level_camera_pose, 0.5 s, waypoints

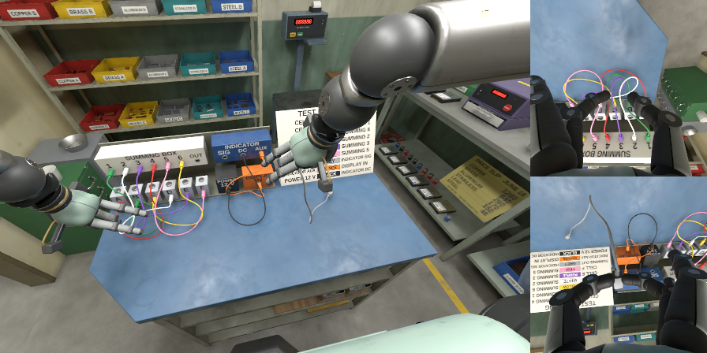R 80 352 365, -15 91 39, -97 -5 -24, 8, tips 0 -15 130, 23 77 145, 0 11 130, -23 78 145. L -416 480 284, 0 98 21, -100 1 -1, 24, tips 0 22 144, 23 -101 131, 0 -20 147, -23 -102 129. Base. Camera 1516, 0 72 69, 100 0 0
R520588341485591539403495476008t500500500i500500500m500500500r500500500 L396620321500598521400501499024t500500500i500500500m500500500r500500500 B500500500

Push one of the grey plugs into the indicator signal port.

R494575336477587543404485478000t500509494m500488493r500500501 L396620321500598521400501498025t500501500i500498498r500500501
